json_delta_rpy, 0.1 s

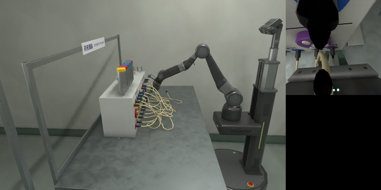R 732 -133 68, 58 -2 -81, -1 -100 1, 30. Base. Camera 566 1484 686, 12 -93 -36, -99 -11 -5

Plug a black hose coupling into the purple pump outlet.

{"arm": {"position": {"x": -5.6, "y": -0.3, "z": 3.8}}}
